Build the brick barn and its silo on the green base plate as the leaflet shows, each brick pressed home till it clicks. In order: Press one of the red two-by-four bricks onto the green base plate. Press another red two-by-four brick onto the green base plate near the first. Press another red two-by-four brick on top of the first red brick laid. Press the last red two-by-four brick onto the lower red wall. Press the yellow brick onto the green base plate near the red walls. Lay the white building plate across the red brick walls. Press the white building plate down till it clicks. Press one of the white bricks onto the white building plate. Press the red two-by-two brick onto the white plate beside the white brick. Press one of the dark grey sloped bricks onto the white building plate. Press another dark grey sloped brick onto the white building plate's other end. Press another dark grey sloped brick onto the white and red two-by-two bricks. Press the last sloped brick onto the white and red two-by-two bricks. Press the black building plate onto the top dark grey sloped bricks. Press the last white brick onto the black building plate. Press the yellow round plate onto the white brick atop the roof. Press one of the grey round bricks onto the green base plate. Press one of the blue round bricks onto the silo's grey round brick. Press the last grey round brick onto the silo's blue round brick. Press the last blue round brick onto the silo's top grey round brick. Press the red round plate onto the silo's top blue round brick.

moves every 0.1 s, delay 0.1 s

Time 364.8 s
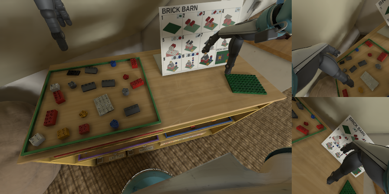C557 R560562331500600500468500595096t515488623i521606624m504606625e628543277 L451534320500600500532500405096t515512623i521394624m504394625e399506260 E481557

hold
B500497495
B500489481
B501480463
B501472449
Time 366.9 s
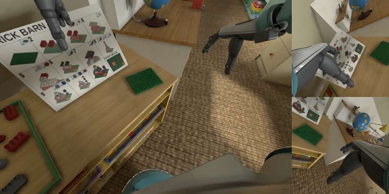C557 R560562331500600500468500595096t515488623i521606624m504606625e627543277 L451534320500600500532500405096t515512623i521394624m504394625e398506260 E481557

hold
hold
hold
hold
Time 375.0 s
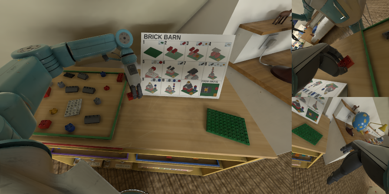C549 R614564247500600500553500585096t515488623i521606624m504606625e615545160 L493595338499600500448500586025t515473624i523433625m504432625e421548329 E532549

L563498482500484499500
L563500482500484499500
L563501483500485499500e540501506
L564501483501485500500e543498504
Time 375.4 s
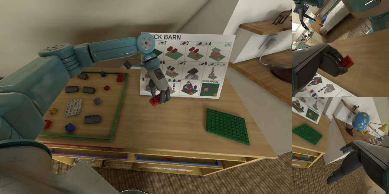C549 R614564247500600500553500585096t515488623i521606624m504606625e615545160 L519594330499600499431500572025t515473624i523433625m504432625e437549333 E532549

L564501483501484500500e545499502
L563503482500484499500e546500499
L563504483500485499500e547499495
L562504483501485499500e549498491
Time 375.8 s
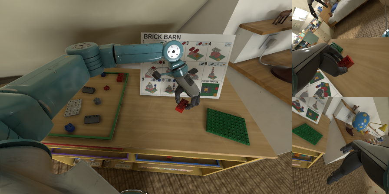C549 R614564247500600500553500585096t515488623i521606624m504606625e615545160 L546595323499600499416500555025t515473624i523433625m504432625e458548332 E532549

L558506484501486499500e547499488
L552509486501487499500e543501486
L542513489501491499500e536504486
L532515492501495499500
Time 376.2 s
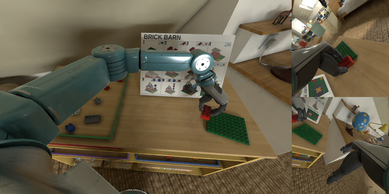C549 R614564247500600500553500585096t515488623i521606624m504606625e615545160 L568599316499600499408500539025t515473624i523433625m504432625e476548327 E532549

L518515497t505466486m501513495
L506514499
L500509500
hold
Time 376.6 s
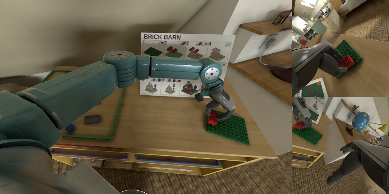C549 R614564247500600500553500585096t515488623i521606624m504606625e615545160 L573604315500600500407500538025t516473624i523433625m505432625e481551324 E532549

L500500501
hold
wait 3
L501502501500498500500
L502504502501497499500
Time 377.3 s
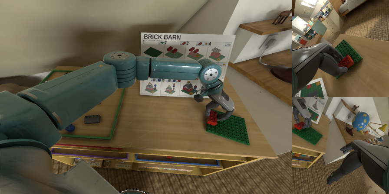C549 R614564247500600500553500585096t515488623i521606624m504606625e615545160 L573604315500600500407500537025t516473624i523433625m505432625e480551324 E532549

L502505501
L501504500500499500500
L501503500500499500500
L502501500500499500500
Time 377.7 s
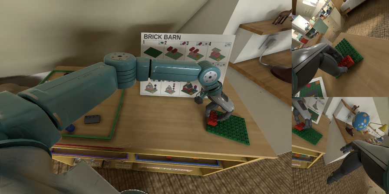C549 R614564247500600500553500585096t515488623i521606624m504606625e615545160 L574606316501600501406500535025t516473624i523433625m505432625e481552324 E532549

L501501500500500500500
L500502499500502500500
L499504499500501500500
L499506500
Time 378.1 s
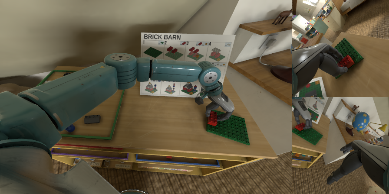C549 R614564247500600500553500585096t515488623i521606624m504606625e615545160 L574606316501600501406501535025t516473624i523433625m505432625e481552324 E532549

L499509500t505466486i497523491
L499511500
L499514500
L498515500
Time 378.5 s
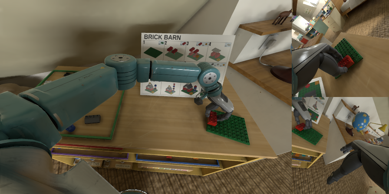C549 R614564247500600500553500585096t515488623i521606624m504606625e615546161 L574607316502600501406501535025t516473624i520433625m505433625e481553324 E532549

L498513500t503466486i500522492m500511496
hold
hold
L499506501t502482495i500511497m500506498
L499500501t501500500i499500500m501500500
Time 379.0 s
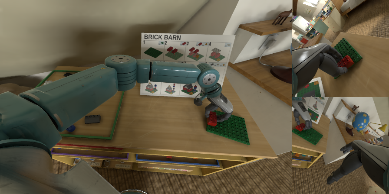C549 R614564247500600500553500585096t515488623i521606624m504606625e615546161 L574607316502600501406501535025t515473624i521433625m504433625e481553324 E532549

L500500501t500501500i499499500m500499500
L499500501t500501500i499499500m500499500
Lt500501500i500499500m500498500
L500498500m500499500
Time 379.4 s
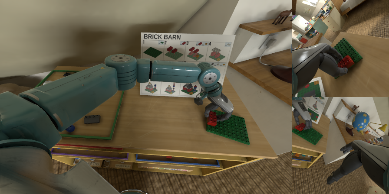C549 R614564247500600500553500585096t515488623i521606624m504606625e615545160 L574607316501600501406500535030t515476624i520431625m504431625e481553324 E532549

L500490500t500506500i500495500m500495500
L498481501499499501500t500505500i500494500m500496500e498488503
L484479507t500503500i501496500m500498500e485485510
L468481513i501500500e468488517
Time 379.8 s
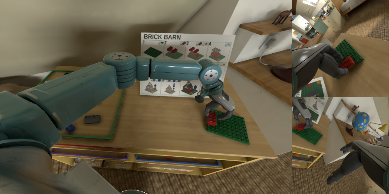C549 R614564247500600500553500585096t515488623i521606624m504606625e615545160 L573602316500600500406500534039t515480624i520426625m504426625e478549326 E532549

L452485517500499500500e451492520
L442488518500498500500e441494518
L436491515e435495513
L433494512499499500500e434496507
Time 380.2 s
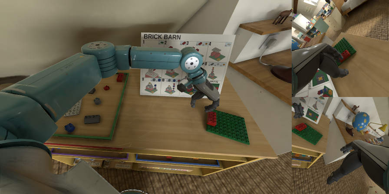C549 R614564247500600500553500585096t515488623i521606624m504606625e615545160 L551596323500600501405500532038t515480624i521427625m504427625e454546333 E532549

L433496509e433497501
L432497508499499501500e434497495
L432497508500498501500e435497488
L433498509500498501500e436496482
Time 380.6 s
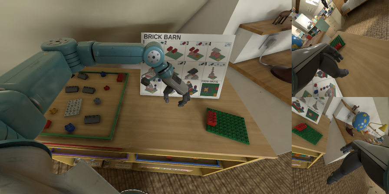C549 R614564247500600500553500585096t515488623i521606624m504606625e615545160 L523593327501600500405501531038t515480624i521427625m505427625e425544331 E532549

L434498513499497501500e440495477
L436499520499496501500e447494474
L439499529500495500500e455494473
L444500537500494500500e465495476
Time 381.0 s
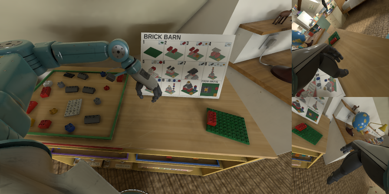C549 R614564247500600500553500585096t515488623i521606624m504606625e615545160 L495593334501600500403500526038t515480624i521427625m505427625e402542320 E532549

L452501546500494501500e481496486
L460501553500494501500
L466501558500493501500
L471502560500493501500
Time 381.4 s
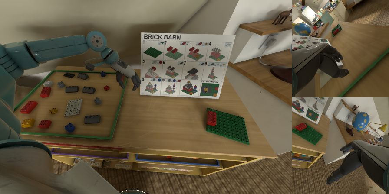C549 R614564247500600500553500585096t515488623i521606624m504606625e615545160 L475593354501600500401501517038t515480624i521427625m505427625e398541317 E532549

L476505558500494501500
L480506554500495500500
L483507544501496500500
L486508534
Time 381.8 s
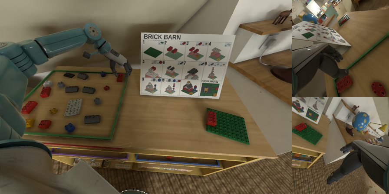C549 R614564247500600500553500585096t515488623i521606624m504606625e615545160 L465594378501600499400501508038t515480624i521427625m504427625e407544323 E532549

L490510523501499501500
L494510513
L497506505
hold
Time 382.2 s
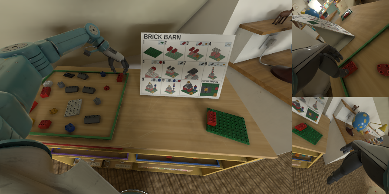C549 R614564247500600500553500585096t515488623i521606624m504606625e615545160 L461598386501600500400501507038t515480624i521427625m504427625e412546326 E532549

hold
hold
hold
L500505502i500499500m500499500
L500511503
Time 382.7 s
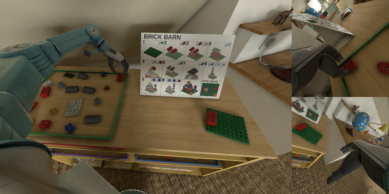C549 R614564247500600500553500585096t515488623i521606624m504606625e615545160 L461599386500600500400500507038t515480624i521427625m504427625e413546326 E532549

L500515502500501500500
L499515501e504502502
L500513501
L500510501t500497500i500502500m500502500
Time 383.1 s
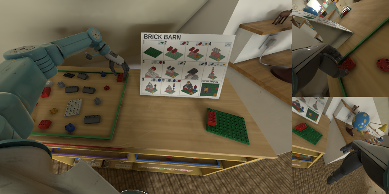C549 R614564247500600500553500585096t515488623i521606624m504606625e615545160 L461605387500600500400500508039t515480624i521426625m504426625e415547327 E532549

L500507500t500495500i500505500m500504500
L499504500t500495500m500504500
Lt500496500i500505500m500504500
Lt500496500i500505500m500504500
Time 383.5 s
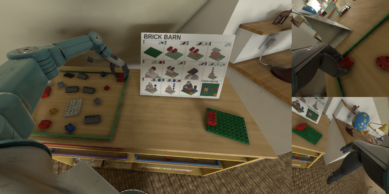C549 R614564247500600500553500585096t515488623i521606624m504606625e615545160 L461607387500600500400500508030t515476624i521430625m505430625e415548327 E532549

L500500500t500501500i500499500m500504500
Lt500499500i500501500m499500500
Lt501486497i499508498m500503499
Lt502473491i499517495m500507497
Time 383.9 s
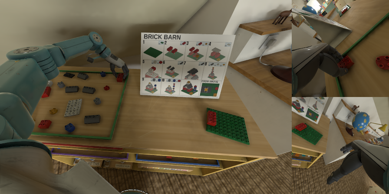C549 R614564247500600500553500585096t515488623i521606624m504606625e615545160 L461607387500600500400500508028t515475624i521432625m504432625e415548327 E532549

Lt503465486i499522492m500511496
Lt503468487
L500498500t503468488i499524492m500512496
L500490500
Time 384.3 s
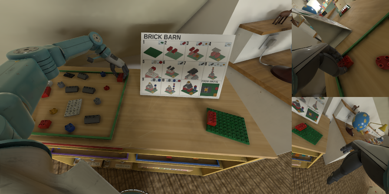C549 R614564247500600500553500585096t515488623i521606624m504606625e615545160 L461607387500600500400500508025t515472624i521432625m504432625e415548327 E532549

L502481498t504468487
L507479486
L514481471500501500500
L518486455500503500500
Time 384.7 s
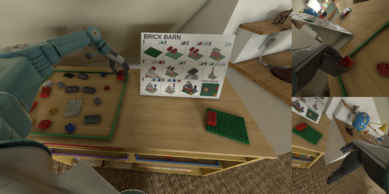C549 R614564247500600500553500585096t515488623i521606624m504606625e615545160 L464599381500600500400500508025t515473624i520433625m503432625e408545324 E532549

L520490443499504500500
L520493436499505500500
L521494435499506500500
L524495436499507499500
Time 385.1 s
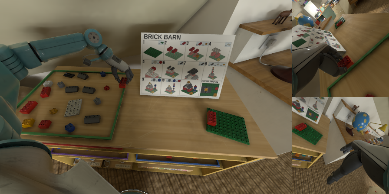C549 R614564247500600500553500585096t515488623i521606624m504606625e615545160 L472595356499600501401499515025t515473624i520433625m503432625e396542315 E532549

L528496438499507499500
L533497442499507500500e502498502
L540497446499507500500e514499512
L549497454499507499500
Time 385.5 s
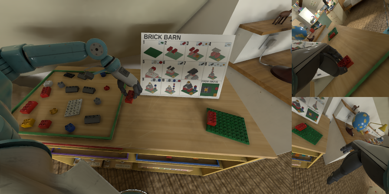C549 R614564247500600500553500585096t515488623i521606624m504606625e615545160 L486594331499600500403499525025t515473624i520433625m503432625e397542316 E532549

L555498463499507499500
L561499474500506500500
L564499482500504500500e561505529
L566499489500503499500t502468487e565504523
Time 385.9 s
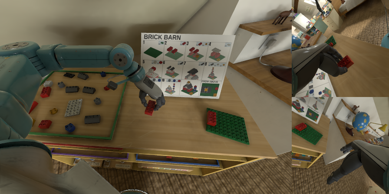C549 R614564247500600500553500585096t515488623i521606624m504606625e615545160 L512593319499600500406499533025t515473624i520433625m503432625e419545329 E532549

L567499495500502499500e567503517
L568500498e567502510
L568500500500501499500e567501503
L567501500e566502497
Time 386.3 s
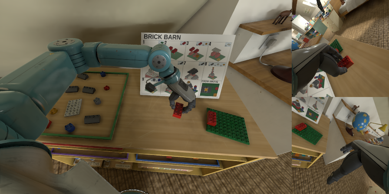C549 R614564247500600500553500585096t515488623i521606624m504606625e615545160 L541593317499600500407500536025t514473624i520433625m503432625e448546333 E532549

L567503500e566503491
L567504497e566503484
L566505494e565501477
L561508491501500499500
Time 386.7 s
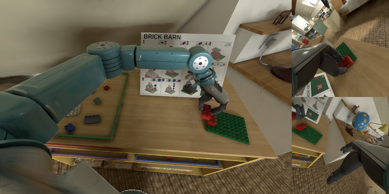C549 R614564247500600500553500585096t515488623i521606624m504606625e615545160 L569595315499600499407500536025t514473624i520433625m503432625e476546327 E532549

L555511489
L543516489
L529520492500500499500
L515519497
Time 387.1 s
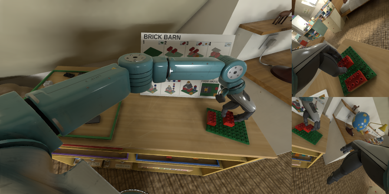C549 R614564247500600500553500585096t515488623i521606624m504606625e615545160 L588601310499600499407500536025t514473624i520433625m503432625e496550314 E532549

L505516500
L500509501
L499504501501500500500
L500501501
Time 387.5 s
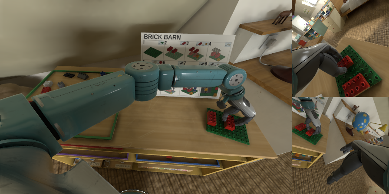C549 R614564247500600500553500585096t515488623i521606624m504606625e615545160 L589605310500600500407500536025t514473624i520433625m503432625e497552312 E532549

hold
hold
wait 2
L498501500
L497502501499499499500
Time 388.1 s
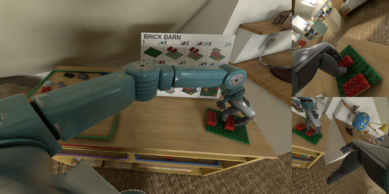C549 R614564247500600500553500585096t515488623i521606624m504606625e615545160 L589605310500600500407500536025t514473624i520433625m503432625e497552312 E532549

L498502501
L499502501
L501501500500499500500
L502501500
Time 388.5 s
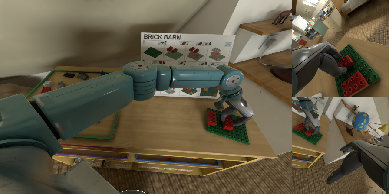C549 R614564247500600500553500585096t515488623i521606624m504606625e615545160 L588606310501600499406501535025t514473624i520433625m503432625e496553313 E532549

L501501499500500500500
L500501498500502500500
L499504499
L499506500500500500500
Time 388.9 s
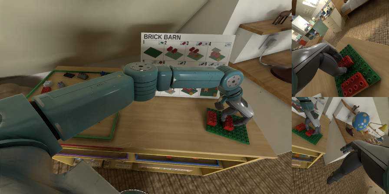C549 R614564247500600500553500585096t515488623i521606624m504606625e615545160 L589606310501600499407501536025t514473624i520433625m503432625e496553312 E532549

L499509500
L499512500
L499514500
L498516500
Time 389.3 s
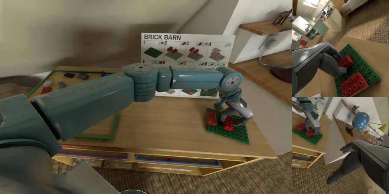C549 R614564247500600500553500585096t515488623i521606624m504606625e615545161 L589608310502600499407502536025t514473624i520433625m503433625e496554312 E532549

Lt505467487i500522492
hold
hold
L499507500t502482495i499511497m501505498
L499500500t499500500i499500500m500501500
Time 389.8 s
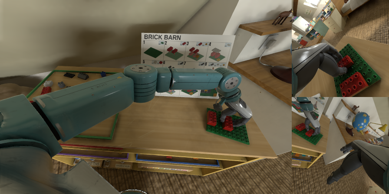C549 R614564247500600500553500585096t515488623i521606624m504606625e615546161 L589608310502600500407502536025t514473624i521433625m503433625e496554313 E532549

L499500500t499501500i499499500m500499500
L499500500t500501500i500499500m499499500
Lt500501500i500498500m500498500
L500498501i500499500m500499500
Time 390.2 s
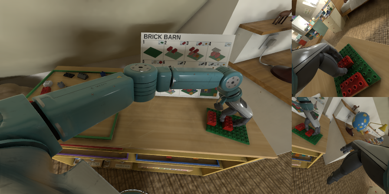C549 R614564247500600500553500585096t515488623i521606624m504606625e615545160 L588607310501600499407501536030t514476624i521431626m503431625e496554312 E532549

L500490501t500507500i500494500m500493500
L497481500501500501500t501508500i500493500m500492500e497485506
L484478502t501506500i500495500m501494500
L468480504500499500500m501499500
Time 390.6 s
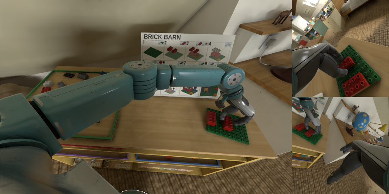C549 R614564247500600500553500585096t515488623i521606624m504606625e615545160 L587602310500600500407500536042t514482624i521425626m503424625e493549316 E532549

L451485506499498500500
L440488507e440492534
L434491507500498501500
L433494508500498501500
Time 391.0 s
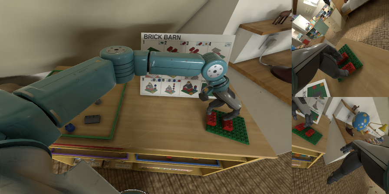C549 R614564247500600500553500585096t515488623i521606624m504606625e615546160 L566596313501600500406500534044t515483624i521424626m504424625e469546330 E532549

L433495508499498501500
L433497508e433496507
L433497508499499500500e433495501
L433497508500498500500e432496494
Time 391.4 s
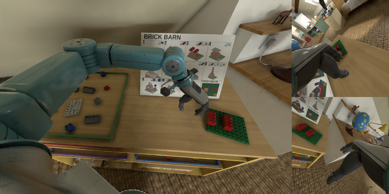C549 R614564247500600500553500585096t515488623i521606624m504606625e615546160 L537594316501600500405500531044t515483624i521424626m504424625e440545333 E532549

L433498508500498501500e433496488
L433499508499498501500e435494481
L434499508499498501500
L433499508500498501500
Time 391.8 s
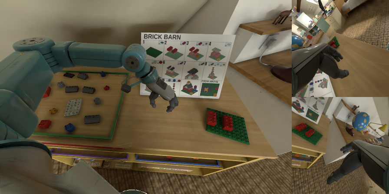C549 R614564247500600500553500585096t515488623i521606624m504606625e615545160 L509592319501600500404501528044t515483624i521424626m504424625e411542325 E532549

L433499507500498501500
L433500507499498501500
L433500507499498501500
L433500507500498501500
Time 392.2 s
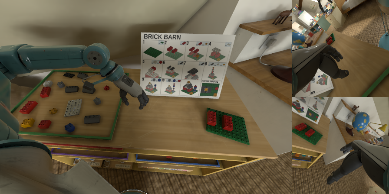C549 R614564247500600500553500585096t515488623i521606624m504606625e615545160 L480592322501600500403501524044t515483624i521424626m504424625e387539306 E532549

L433500507500497501500
L432500507500497501500
L432500506500497501500e478492450
L433501506500497500500e484496455
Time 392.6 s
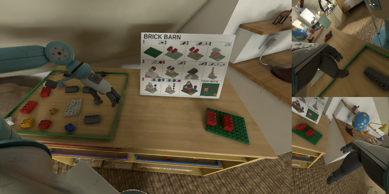C549 R614564247500600500553500585096t515488623i521606624m504606625e615545160 L452592324500600500402500520044t515483624i521424626m504424625e374534284 E532549

L434501506499497500500e489498462
L433501505499497501500
L433501505500497501500
L433501506500497501500
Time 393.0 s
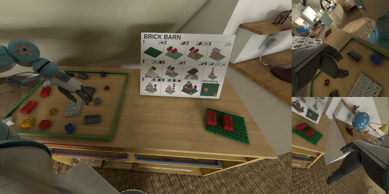C549 R614564247500600500553500585096t515488623i521606624m504606625e615545160 L423592326501600500401501516044t515483624i521424626m504424625e371532269 E532549

L433502506500497501500
L433503506500497501500
L432504506500496501500
L433504506500496501500
